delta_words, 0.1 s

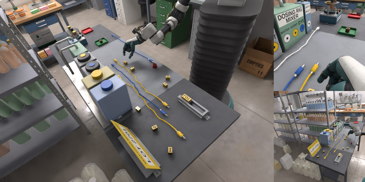R -151 615 893, -42 81 -41, -70 0 71, 24, tips 15 19 124, 15 74 125, 6 43 75, -10 40 66, -21 39 60. Base. Camera 685, -10 74 67, 99 14 0

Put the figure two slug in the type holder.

R down 2 near 1 close 1t500500500i500500500m500500500r500500500l500500500
